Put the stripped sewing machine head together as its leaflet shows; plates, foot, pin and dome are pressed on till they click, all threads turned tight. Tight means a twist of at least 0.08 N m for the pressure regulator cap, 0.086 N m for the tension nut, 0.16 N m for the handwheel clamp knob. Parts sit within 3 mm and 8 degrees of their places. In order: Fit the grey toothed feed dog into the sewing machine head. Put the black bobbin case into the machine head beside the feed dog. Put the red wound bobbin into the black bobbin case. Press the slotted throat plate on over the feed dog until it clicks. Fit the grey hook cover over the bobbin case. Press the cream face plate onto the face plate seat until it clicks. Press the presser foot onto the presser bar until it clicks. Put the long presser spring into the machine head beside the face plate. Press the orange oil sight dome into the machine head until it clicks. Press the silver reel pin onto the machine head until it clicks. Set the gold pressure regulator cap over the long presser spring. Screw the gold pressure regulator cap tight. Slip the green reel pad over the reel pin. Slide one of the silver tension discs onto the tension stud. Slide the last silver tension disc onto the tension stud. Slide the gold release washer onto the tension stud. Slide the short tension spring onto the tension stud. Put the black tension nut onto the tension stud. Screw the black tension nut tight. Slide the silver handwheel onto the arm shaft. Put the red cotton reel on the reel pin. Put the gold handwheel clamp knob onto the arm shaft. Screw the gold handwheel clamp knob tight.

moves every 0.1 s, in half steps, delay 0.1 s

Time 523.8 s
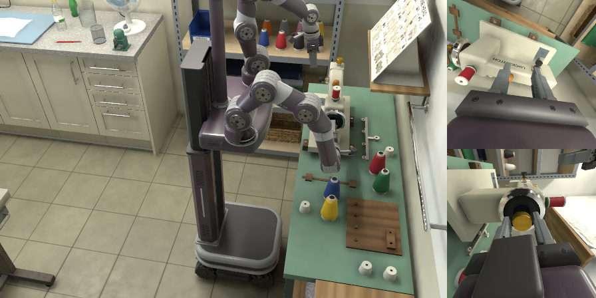C543 R602805609521499598476403504047e564743560 L589768672514599501506498600043e518680668

R499498501478502395500
R499500501478502395500
R499498499477500394500
R499498499478500401500
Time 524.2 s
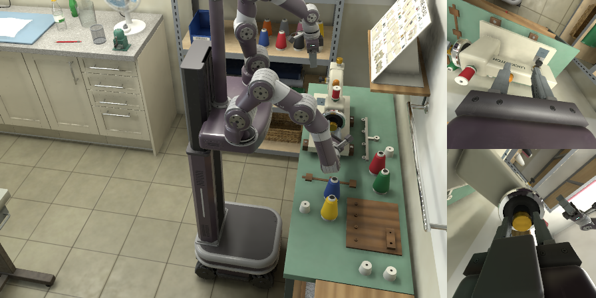C543 R602805609521499598410461519047e559745561 L589768672514599501506498600043e518680668

R499498501484500427500
R499498501490500459500
R499498499496500483500
hold
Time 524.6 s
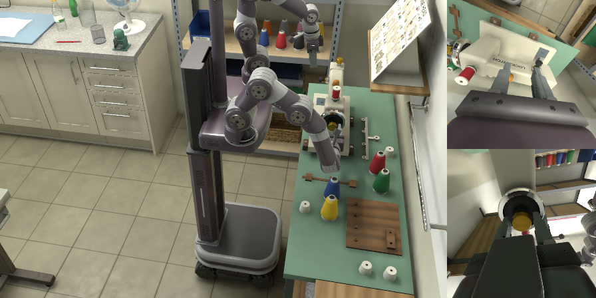C543 R602805609521499598402507521047e558746561 L589768672514599501506498600043e518680668

R497500500500500500500
R499500501500500500460
R499498501500500500460
R499498501500500500490
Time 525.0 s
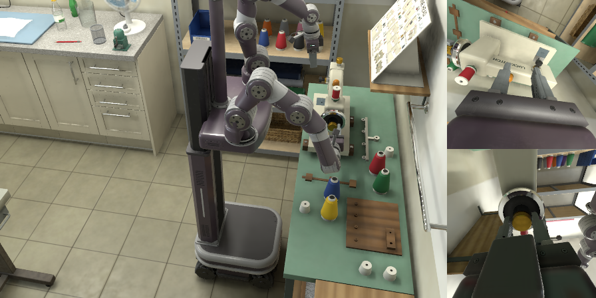C543 R602805609521499598403509521037e558746561 L589768672514599501506498600043e518680668

R497498500500500500490
R497498500502500507490
R499498501510500543500
R499498501518500580500
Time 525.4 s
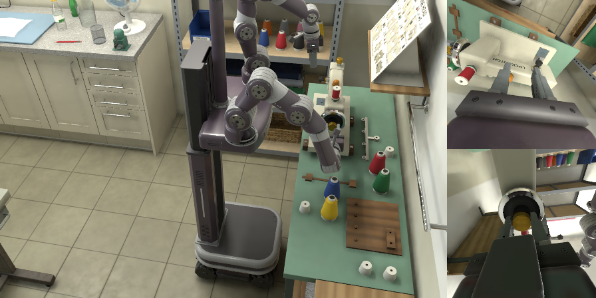C543 R602805609521499598402502521037e558746561 L589768672514599501506498600043e518680668

R499498501520500595500
R499498501522500599500
R499498501523500601500
R499498501523500601500
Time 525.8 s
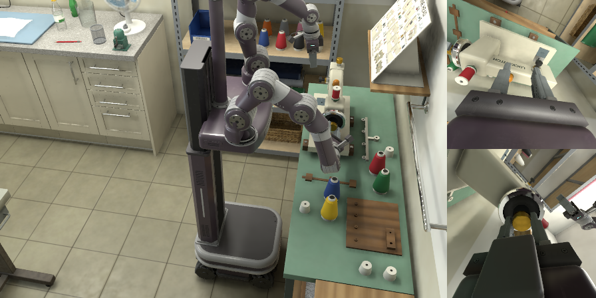C543 R602805609521499598427434515037e561744561 L589768672514599501506498600043e518680668

R499498501522500599500
R499498501522498599500
R499498501523498601500
R499498501522500599500
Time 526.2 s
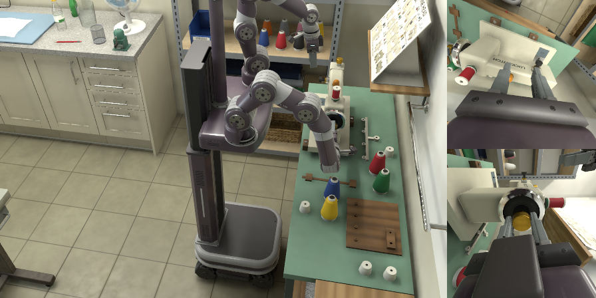C543 R602805609521499598503400498037e565742559 L589768672514599501506498600043e518680668

R499500501522500599500
R499500501522500599500
R499500501522500599500
R499500501523498601500
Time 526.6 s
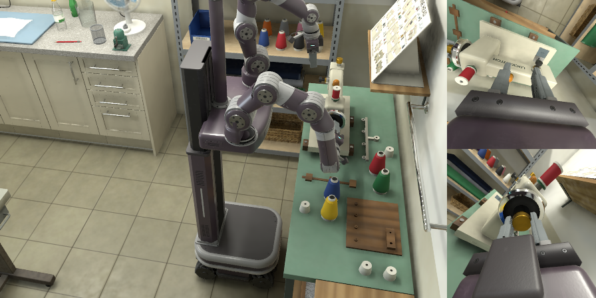C543 R602805609521499598563424485037e567741559 L589768672514599501506498600043e518680668

R499500501523498601500
R499500501522500599500
R499500501522500599500
R499500501522498602500
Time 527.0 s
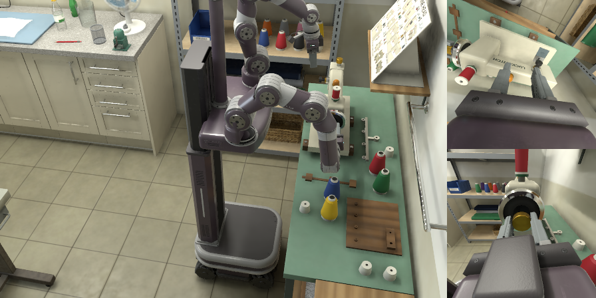C543 R602805609522498598598501478037e570740558 L589768672514599501506498600043e518680668

R499500501522498602500
R497500503522498599500
R496500502522498599500
R496500502522498599500
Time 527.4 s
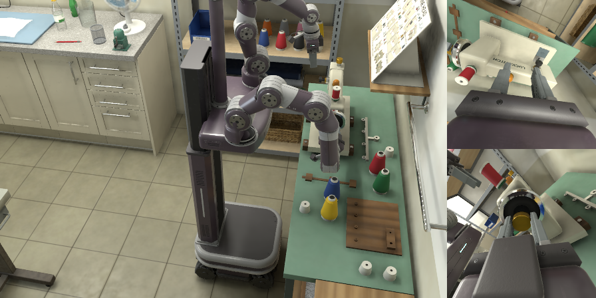C543 R602805609522498597569571485037e572739557 L589768672514599501506498600043e518680668

R496500502522498599500
R496500502523498601500
R496500502523498601500
R496498502523498601500
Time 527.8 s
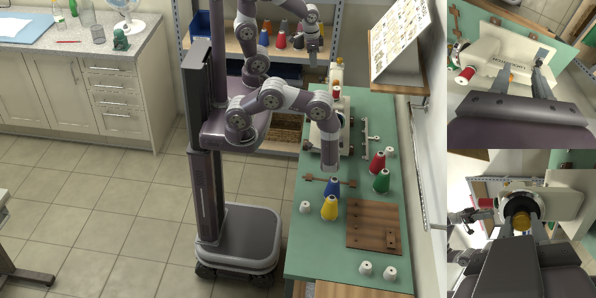C543 R602805609522499597500600501037e574739557 L589768672514599501506498600043e518680668

R496498502523498598500
R496498502524498599500
R496498502524498599500
R496498502521500591500
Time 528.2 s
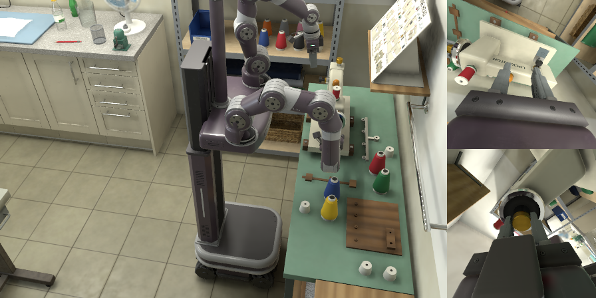C543 R602805609522499598432571516037e576738556 L589768672514599501506498600043e518680668

R496498502513500557500
R496498502507500519500
hold
hold
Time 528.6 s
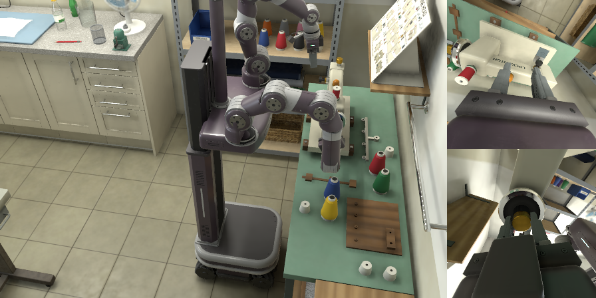C543 R602805609521499598416550519037e576738556 L589768672514599501506498600043e518680668

R496498502501500499510
R496498502501500499509
hold
R500498500
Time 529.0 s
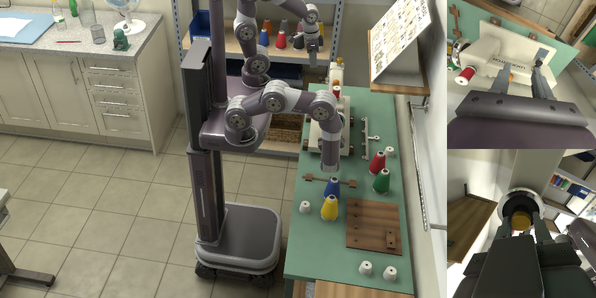C543 R602805609521499598416550519046e576739556 L589768672514599501506498600043e518680668

R500498500494500476500
R500498500485500433500
R497498500479502404500
R497498500477502394500
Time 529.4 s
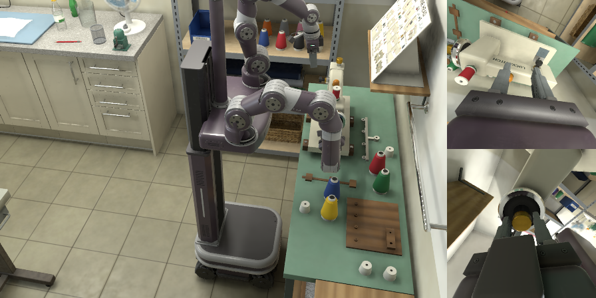C543 R602805609521499598437576515046e576739556 L589768672514599501506498600043e518680668

R497498500477500394500
R497498500477500394500
R497498500477500397500
R499498499477500394500
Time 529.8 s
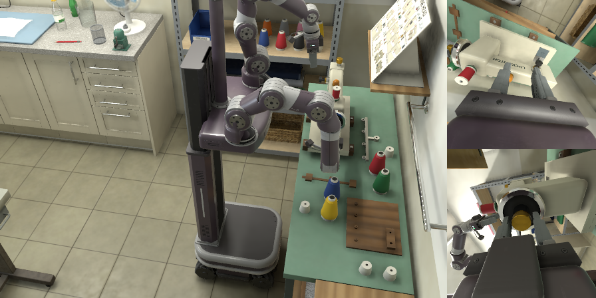C543 R602805609522498598521598497046e574739557 L589768672514599501506498600043e518680668

R497498500477500394500
R499498501477502397500
R499498501477502397500e485504505 Le501500501
R497498500477500394500
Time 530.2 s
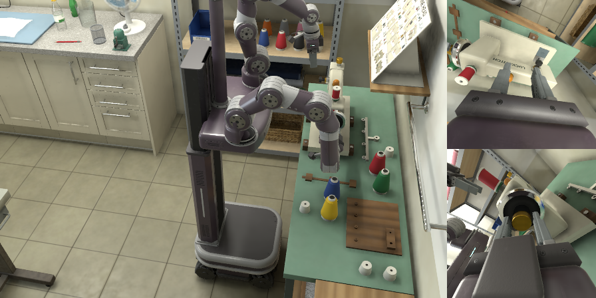C543 R602805609522498598584551482046e572740558 L589768672514599501506498600043e518680668

R497498500477500397500
R497498500477500397500
R497498500477500394500
R497498500477502394500
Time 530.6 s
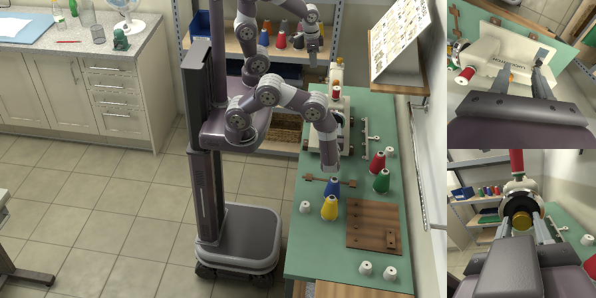C543 R602805609521498598594472479046e569741558 L589768672514599501506498600043e518680668

R497500500477502394500
R499500499477500394500
R497498500478500395500
R499498501478500395500
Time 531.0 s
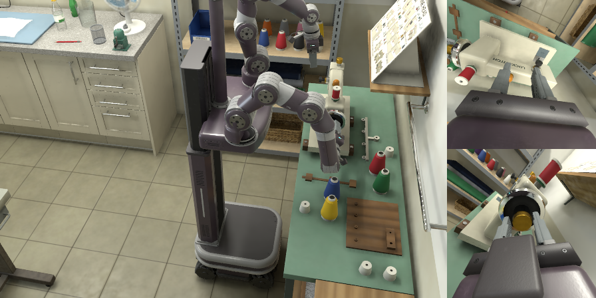C543 R602805609521498598543411489046e567742559 L589768672514599501506498600043e518680668

R499500501477502397500
R499500499477502394500
R499498499477500394500
R497498500477500394500
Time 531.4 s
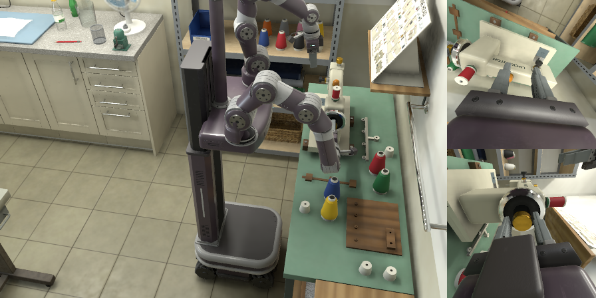C543 R602805609521499598466406506046e564743560 L589768672514599501506498600043e518680668

R497500500478500395500
R499498501478500395500
R499498501477502397500
R497498500478502395500
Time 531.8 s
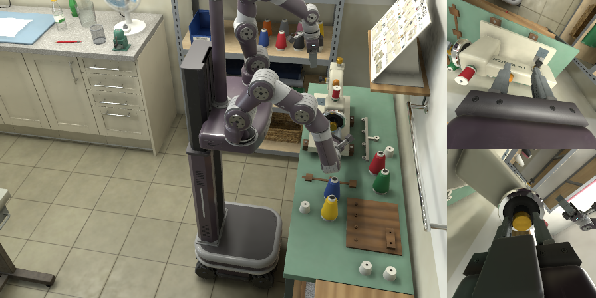C543 R602805610521499598410461519046e560744561 L589768672514599501506498600043e518680668

R499498499481500413500
R500498500488500444500
R499500501495500472500
R497500500498500490500
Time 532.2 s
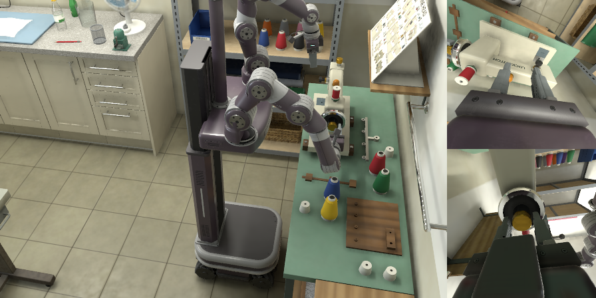C543 R602805610521499598403508521046e558746562 L589768672514599501506498600043e518680668

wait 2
R497498500500500500460
R499498501500500500460
R499498501500500500460
hold
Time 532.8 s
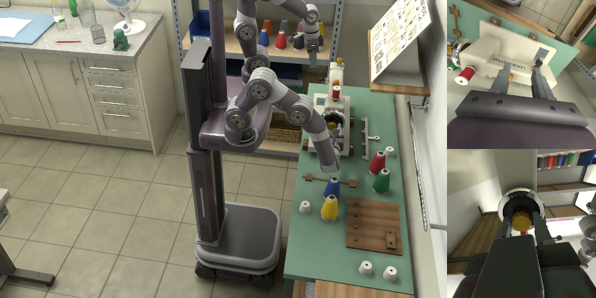C543 R602805610521499598403508521046e558746562 L589768672514599501506498600043e518680668

hold
R497500500500500500490
R497498500504500522490
R497498500514500563490
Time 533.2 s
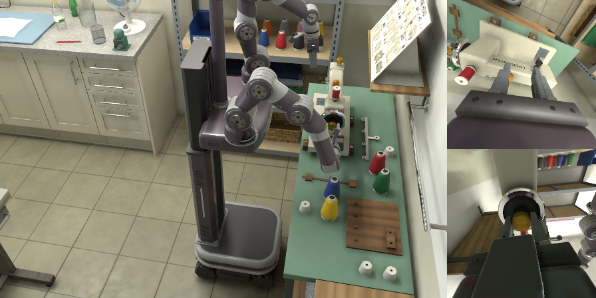C543 R602805610521499598402506521037e558746562 L589768672514599501506498600043e518680668

R497498500521500591500
R497498500522500599500
R497498500522498599500
R497498500522498599500
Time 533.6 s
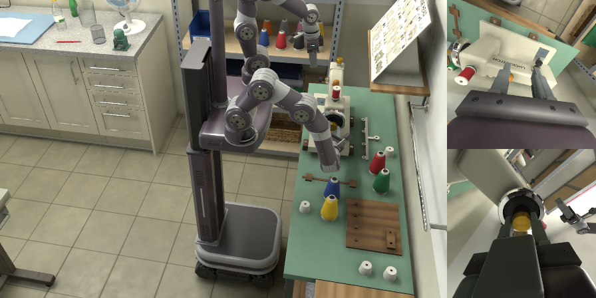C543 R602805610521499598427434515037e562744561 L589768672514599501506498600043e518680668

R497498500522500599500
R499498499522500599500
R499498499523498598500
R499500499523500601500
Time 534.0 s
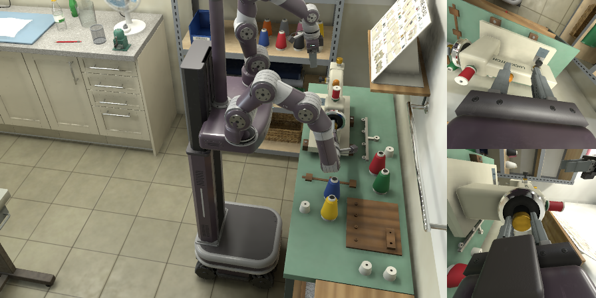C543 R602805610521499598483401502037e564742560 L589768672514599501506498600043e518680668

R499500499522500599500
R497500500523500601500
R497500500523500601500
R497500500523500601500
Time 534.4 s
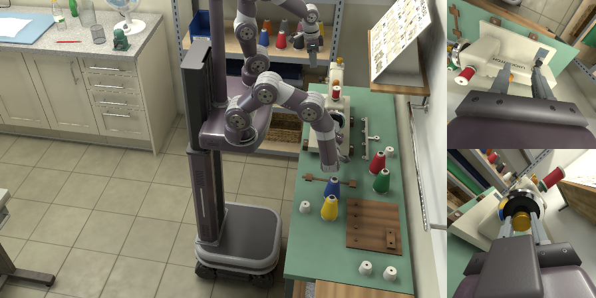C543 R602805610521498598563424485037e568741559 L589768672514599501506498600043e518680668

R497500500522500599500
R497500500523500601500
R497500500523498601500
R497500500523498601500
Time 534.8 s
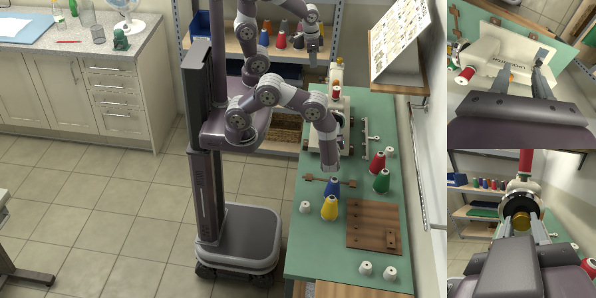C543 R602805610522498598596482478037e570740558 L589768672514599501506498600043e518680668

R497500500522498599500
R497500500523498601500
R497500500523498601500
R497500500522498599500
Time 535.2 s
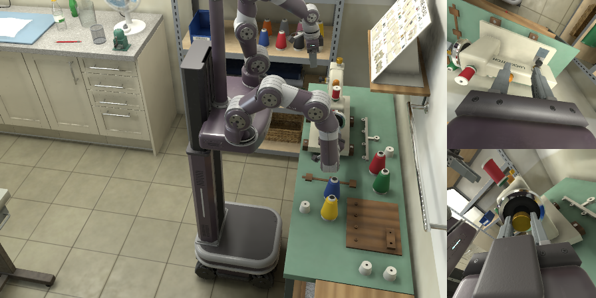C543 R602805610522498597575564484037e572739558 L589768672514599501506498600043e518680668

R497500500523498601500
R496500502522498599500
R496500502523498601500
R496500502523498601500
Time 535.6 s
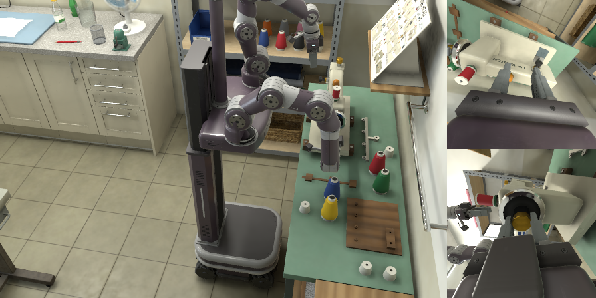C543 R602805610522499597510600499037e574739557 L589768672514599501506498600043e518680668

R496498502524498599500
R496498502524500599500
R496498502523500598500
R496498502523500601500
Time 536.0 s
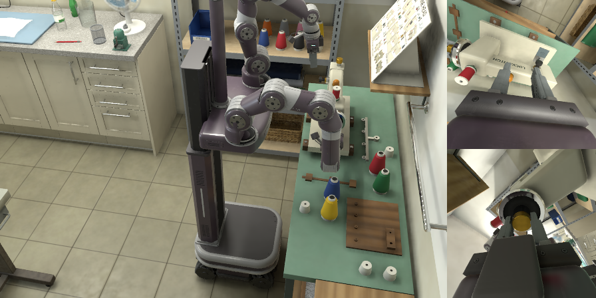C543 R602805610522499598447584513037e575738557 L589768672514599501506498600043e518680668

R496498502519500578500
R497498500509500538500
R497498500503500508500
hold
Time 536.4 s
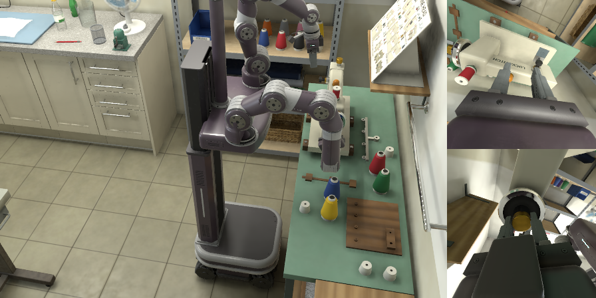C543 R602805610522499598416550519037e576738557 L589768672514599501506498600043e518680668

hold
R497498500501500499510
hold
R497498500
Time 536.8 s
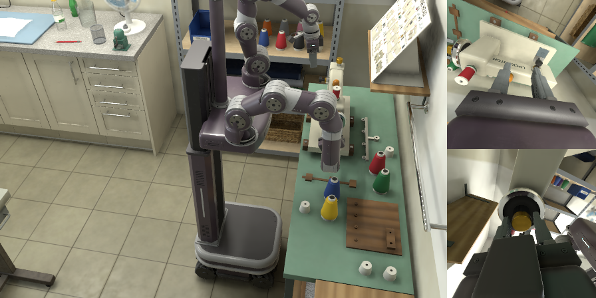C543 R602805610521499598416550519047e576738557 L589768672514599501506498600043e518680668

hold
R499498499494500476500
R499498499486500434500
R499498501480500405500
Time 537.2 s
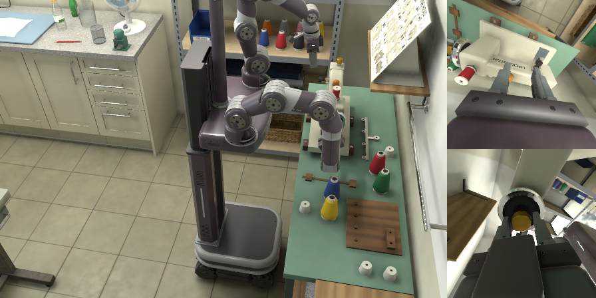C543 R602805610521499598424562518047e576739557 L589768672514599501506498600043e518680668

R497498503477502397500
R497498500475502395500
R497498500477500397500
R497498500477500397500
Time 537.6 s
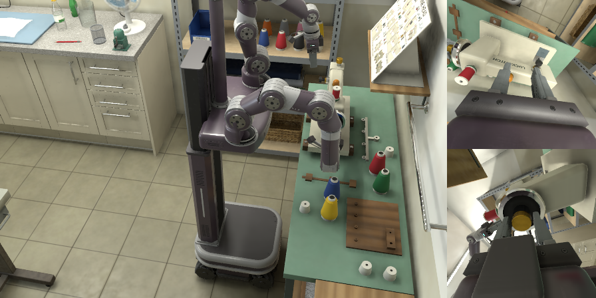C543 R602805610522499598500600501047e575739557 L589768672514599501506498600043e518680668

R497498500477500397500
R497498500477500397500
R497498500478500395500e485506505 Le500498500
R499498499478500395500
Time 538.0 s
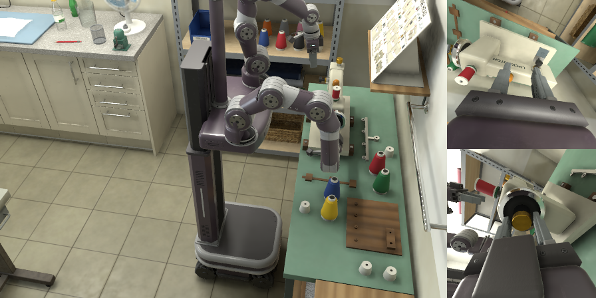C543 R602805610521498598570570486047e572740558 L589768672514599501506498600043e518680668

R497498500477502394500
R497498500477502397500
R499498501477500397500
R499500501477500397500
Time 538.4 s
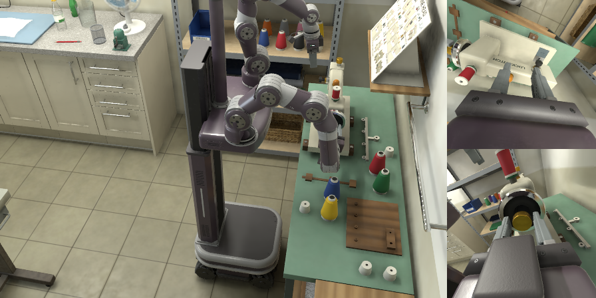C543 R602805610521498598598496479047e570741558 L589768672514599501506498600043e518680668

R497500500477502397500
R497498500477502397500
R499498499477500397500
R497500500478500395500
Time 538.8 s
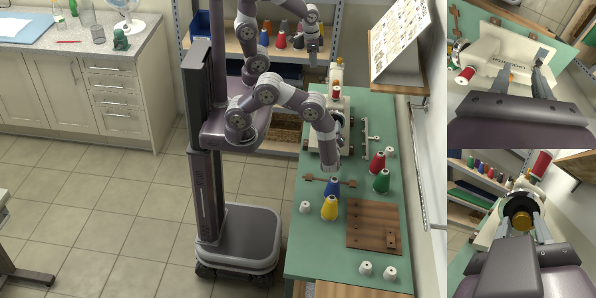C543 R602805610521499598564425485047e567741559 L589768672514599501506498600043e518680668

R497498500478500398500
R499498501481500413500
R499498501488502444500
R497498500495502472500
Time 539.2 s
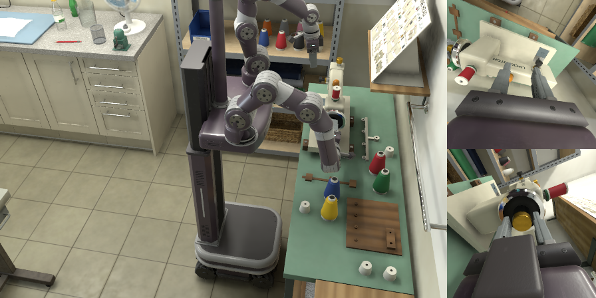C543 R602805610521498598508400497047e565742560 L589768672514599501506498600043e518680668

R499498499498500490500
hold
hold
R497500500500500500460
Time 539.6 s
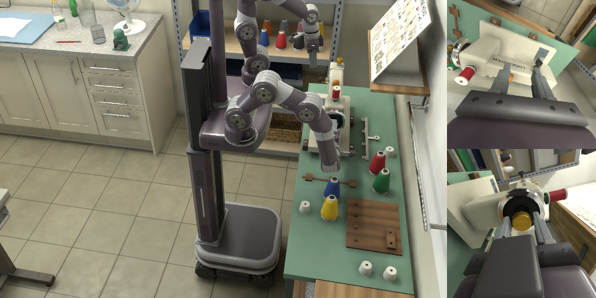C543 R602805610521498598504400498047e565742560 L589768672514599501506498600043e518680668

R497500500500500500460
R497498500500500500462
hold
R497500500504500522500
